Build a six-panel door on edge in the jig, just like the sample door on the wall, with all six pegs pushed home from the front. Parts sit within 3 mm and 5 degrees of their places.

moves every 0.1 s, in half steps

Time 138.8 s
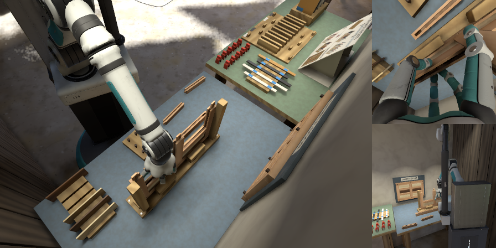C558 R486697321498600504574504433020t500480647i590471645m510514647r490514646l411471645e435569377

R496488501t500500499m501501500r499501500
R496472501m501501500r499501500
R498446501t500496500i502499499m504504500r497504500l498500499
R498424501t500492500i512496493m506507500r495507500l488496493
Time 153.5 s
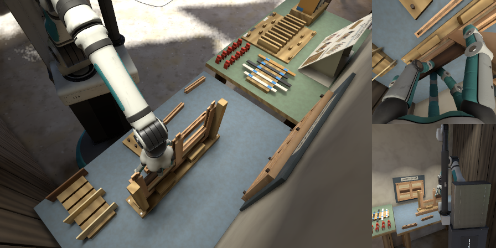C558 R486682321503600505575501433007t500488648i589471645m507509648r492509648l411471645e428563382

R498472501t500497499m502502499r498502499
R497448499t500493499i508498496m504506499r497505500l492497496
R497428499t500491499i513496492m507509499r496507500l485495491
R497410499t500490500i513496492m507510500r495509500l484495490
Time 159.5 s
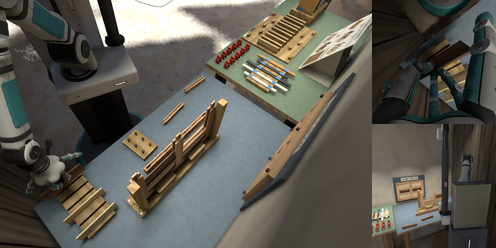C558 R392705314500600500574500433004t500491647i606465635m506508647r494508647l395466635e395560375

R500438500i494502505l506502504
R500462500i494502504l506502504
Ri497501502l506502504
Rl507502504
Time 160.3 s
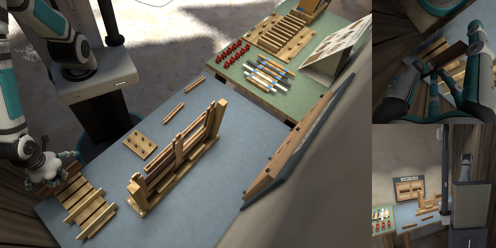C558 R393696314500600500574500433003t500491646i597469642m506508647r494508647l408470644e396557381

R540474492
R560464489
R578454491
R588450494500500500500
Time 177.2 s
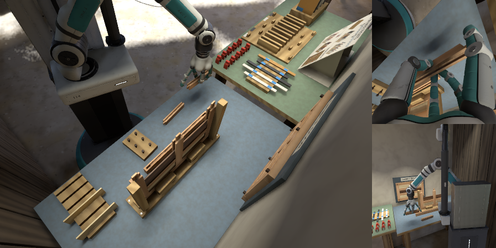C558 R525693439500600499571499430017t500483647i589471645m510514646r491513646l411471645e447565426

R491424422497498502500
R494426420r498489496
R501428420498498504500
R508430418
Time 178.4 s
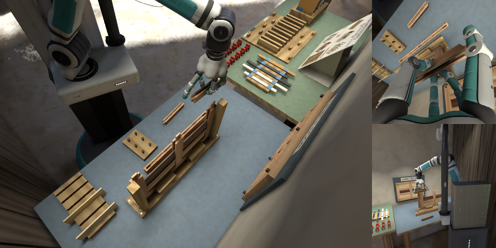C558 R527651387495600496574501433017t500483647i589471645m510514646r491513646l411471645e434558409

R480452412498500504500t500515491m503490496r497489496
R475472413
R472496415498500504500
R472514425
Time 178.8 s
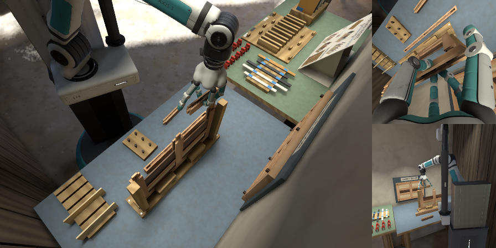C558 R523643368493600496574502433017t500483647i589471645m510514646r490513646l411471645e433558404

R477524443499498503500
R483524463
R489520483
R494510494t500516491m504490497
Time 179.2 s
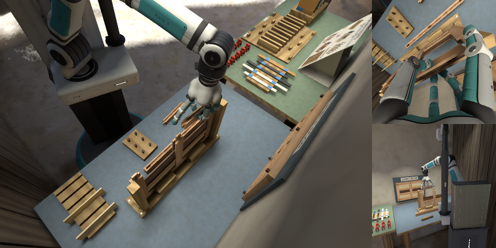C558 R518648357492600496575503434017t500483647i589471645m510514646r490513646l411471645e434559401

R497502499
hold
hold
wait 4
R495498503
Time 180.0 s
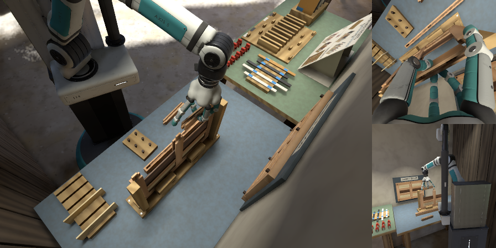C558 R518649357492600495575503434018t500483647i589471645m510514646r490513646l411471645e434559401

hold
hold
hold
R496512501
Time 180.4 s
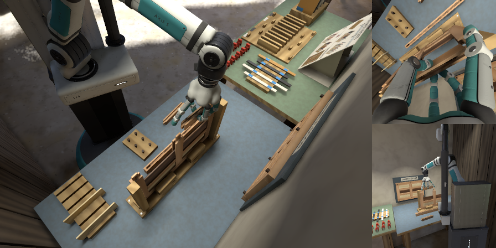C558 R518649357492600495575503434018t500483647i589471645m510514646r490513646l411471645e434559401

R494526502501502502500
R494532502
R497528499
R496524501
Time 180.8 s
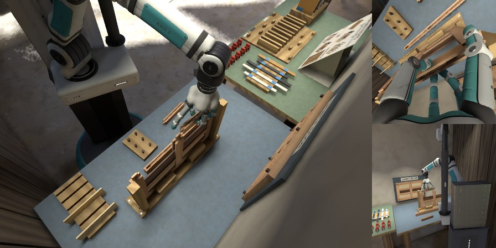C558 R518656357491599496574504433018t500483647i589471645m510514646r490513646l411471645e436560400

R497518502502500499500
R499510503503500498500
R499504503504500495500
R498504501506500494500
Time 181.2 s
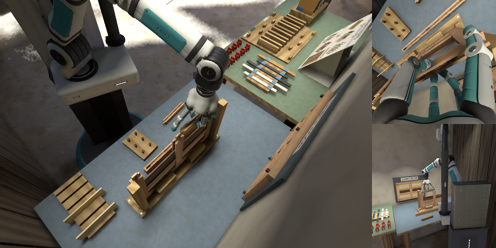C558 R518659357493600498574504433018t500483647i589471645m510514646r490513646l411471645e436560399

R494506499507500493500r496490497
R493514497507500493500
R493518497
R497512499503500498500
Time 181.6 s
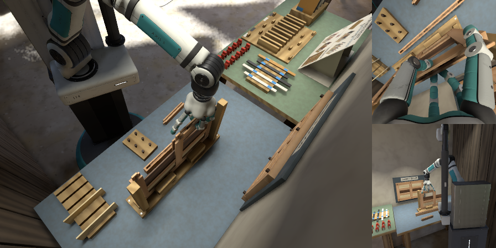C558 R517662357497600502574504433018t500483647i589471645m510514646r490513646l411471645e435560398

hold
hold
R496496501
hold
hold
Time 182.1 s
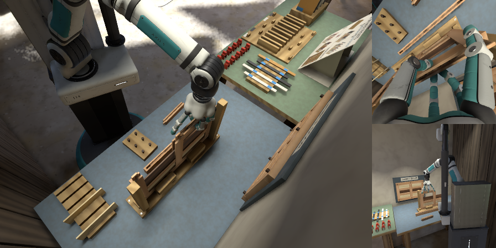C558 R517662357497600503574504433018t500483647i589471645m510514646r490513646l411471645e436560398

hold
R498514501
R497532499
R497550499499500498500
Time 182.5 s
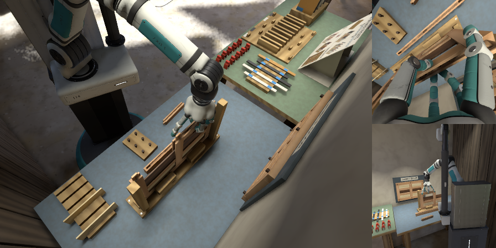C558 R518667356497600503574504433018t500483647i589471645m510514646r490513646l411471645e437561397

R497556499
R497546499
R497530499
R496520501
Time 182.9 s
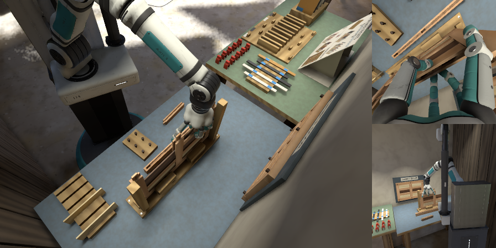C558 R518676356497600503574504433018t500483647i589471645m510513646r490513646l411471645e440563396

R497512502
R498504501
hold
Rt500517490
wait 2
Rt500509496m501496499r499495499
R497498502t500499500m500499500r500499500
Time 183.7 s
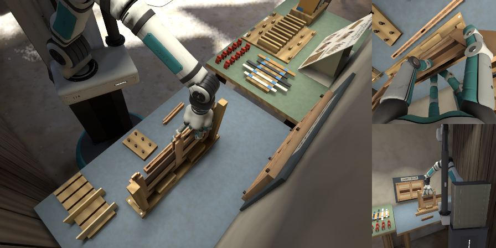C558 R518677356498600503574504433018t500483647i589471645m510514646r490514646l411471645e441564395

Rm501500500r499500500
R498496501m501500500r499500500
R498486501t500500499m501501500r499501500
R497472499m502501500r499501500
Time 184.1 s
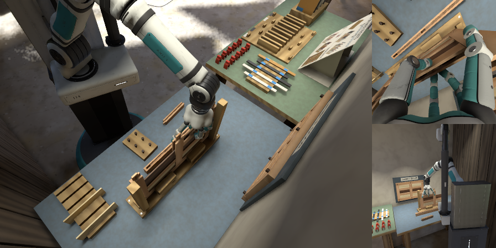C558 R518677356497600503574504433021t500481647i589471645m511515646r489515647l411471645e440564396

R497446499t500495499i502499499m504504499r496504499l498499499
R498422501t500491500i512496493m506507500r495507500l488496493
R497406502t500489500i513496492m507510500r493509500l484495490
R494402506t500490500i513496492m507510501r493510500l484495489
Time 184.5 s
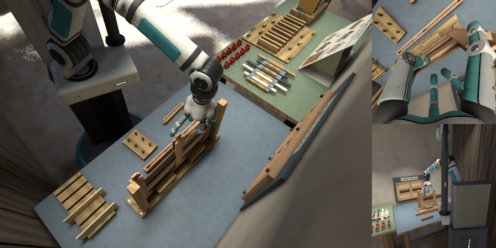C558 R518662356498600503574503433037t500472646i598468641m516521646r485521646l402468640e435560398

R488426515i512496491r495507500l488496491
R485460527498500501500i510496492l491497493
R474506544497500499500i508497493m500501500
R466538557l497499497
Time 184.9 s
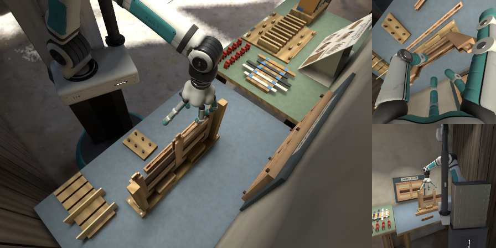C558 R516652360498600502574503433052t500466646i609464632m520527647r480527646l389464631e429556403

R457562565499500498500
R454572567499500498500
R458576567499500498500l497499497
R466578568499500498500
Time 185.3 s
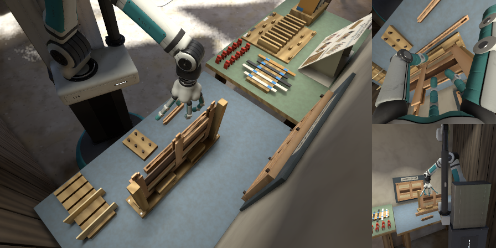C558 R507666374499600500574501433052t500466646i612463629m520527647r480528646l390464632e425554407

R476582569
R485584570l498499498
R485584570
R480582571501500497500
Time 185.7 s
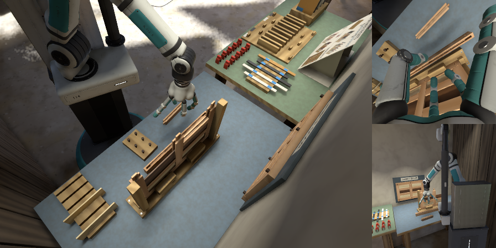C558 R503684389499600500574500433052t500466646i612463629m520527647r480528646l388464630e430556410

R476582572
R470578571
R466568564
R465556552
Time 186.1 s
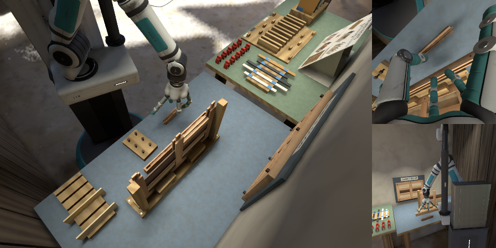C558 R498703405500600499574500433052t500466646i612463629m520527647r480528646l387463629e437559413

R474540537
R484524523
R491510511
R495502503
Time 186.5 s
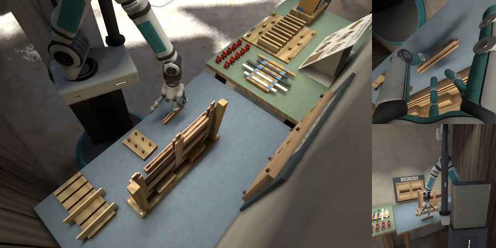C558 R494710411500600500574500433052t500466646i612463629m520527647r480528646l387463629e440560415

hold
hold
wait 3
R499500498
hold
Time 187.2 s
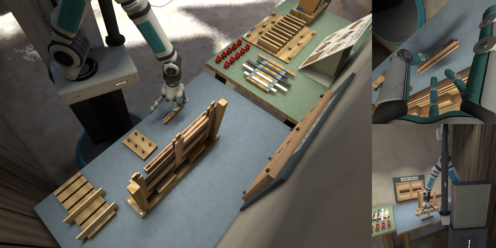C558 R494710411500600500574500433052t500466646i612463629m520527647r480528646l387463629e440560415

hold
hold
R503514498500494500500t500503500m498497500r502498500
R506530494500490500500t500506500m496494500r504495500
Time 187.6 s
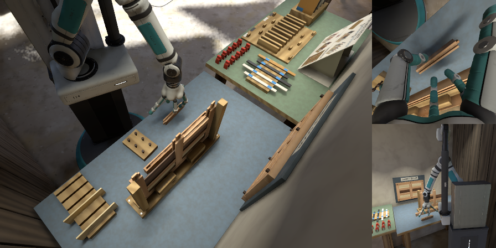C558 R495712411500600500576500435049t500468646i612463629m519526647r481527646l387463629e441561415

R507544493500490500500t500509500m494492500r506492500
R504548495500492500500t500511500m493491500r507491500
R502546496501494497500t500511500m493491500r507490500
R501538497501496497500t500511500m493490500r507490500
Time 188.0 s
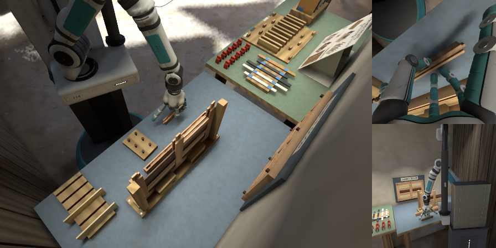C558 R496721410500600500579500439027t500479646i612463629m513518647r487518647l387463629e450567413

R499528498t500506500m497495500r504495500
R497520499t500503498i499500501m498497498r501498498l501500501
R498510501t500505495i495502505m498495495r501497496l503501503
R498504501t500509495i494502505m497493496r502494497l505502505
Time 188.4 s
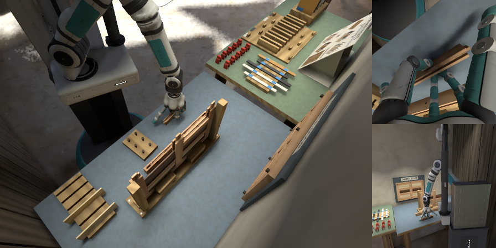C558 R496726410501600500580500440019t500482646i610464631m509514646r491515645l389464630e454570413

Rt500511496i494502505m497492497r503493498l506502505
Rt500511496i495502504m497491497r503492498l506502505
R497500499t500512494i494502505m496490496r503492496l505502504
R497500499t500513493i494502505m496490495r504491495l506502505
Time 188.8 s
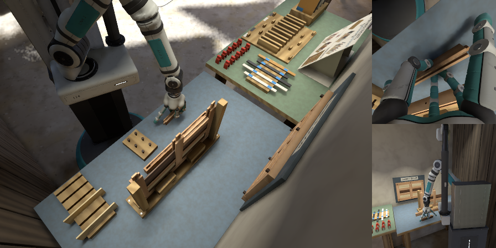C558 R496725410501600500580499440017t500483647i604466637m509514647r491514646l395466636e454570413

R497494499t500514493i494502504m496489495r504490495l506502504
R497484499i498501501m496488494
R497466499t500515492i499500500r504489495l503501502
R497454499i496501502l505502503
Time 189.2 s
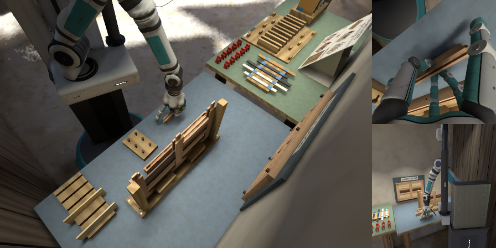C558 R496721409501600500580499440017t500483647i599468640m509514647r491514647l401468640e451568413

R498454501i494502503r503489495l506502503
R498462501i494502504l504501502
R498476501i494502503l504501502
Rl505501502
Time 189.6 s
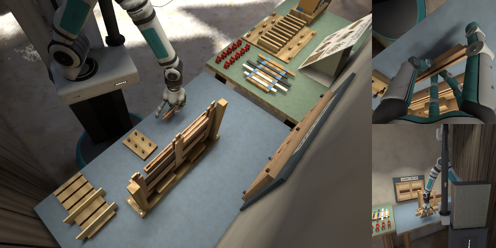C558 R496715410501600500580499440017t500483647i593470643m509514647r491514647l406469643e445563414

hold
Ri498501501m497488494
R499496498
R502488492
R503476483m497487494r502489495
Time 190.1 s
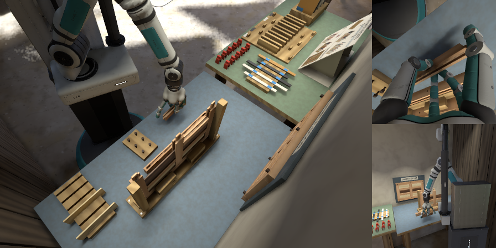C558 R496714409501600500580500440017t500483647i589471645m509513647r491513647l411471645e444563414

R504458471500502500500
R505440458
R507424445500502500500
R502414438501502502500
